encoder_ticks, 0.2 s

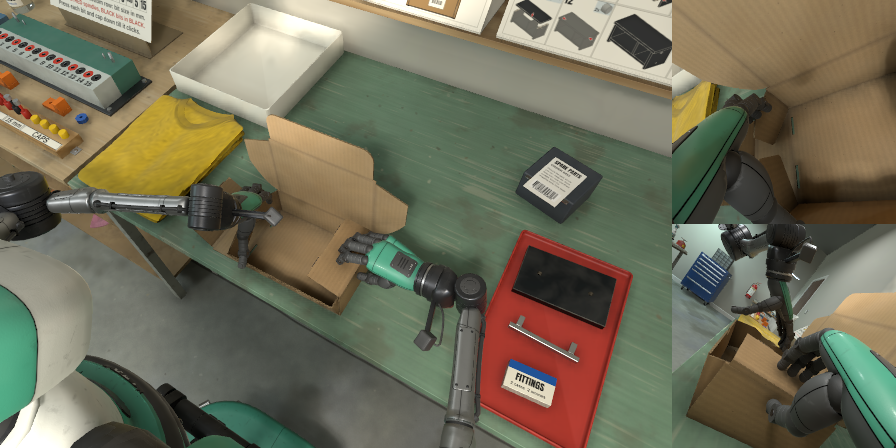R joints 35 38 -32 79 123 -73 -87, 484 -104 81, 1 67 -75, 1 75 67, 37, tips 15 27 124, 21 78 126, 5 79 126, -12 79 122, -26 75 110. L joints 62 42 -71 118 34 -96 87, 459 112 74, -10 -4 -99, -93 -35 10, 96, tips 15 37 106, 21 -130 107, 2 -132 107, -12 -131 104, -30 -124 85. Torso joints 260. Base. Camera 141 -317 838, 45 33 -83, 51 -86 -6
2443,2476,1688,2948,3452,1221,1057,37,15,27,124,21,78,126,5,79,126,-12,79,122,-26,75,110,2748,2526,1238,3391,2436,956,3042,96,15,37,106,21,-130,107,2,-132,107,-12,-131,104,-30,-124,85,260,0,0,2048

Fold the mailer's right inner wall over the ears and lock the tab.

2444,2476,1687,2947,3452,1221,1057,36,15,27,123,21,79,126,5,78,125,-13,80,122,-27,75,110,2730,2530,1210,3407,2372,965,3068,96,15,36,105,21,-130,107,5,-129,110,-12,-130,105,-30,-125,84,260,0,0,2048
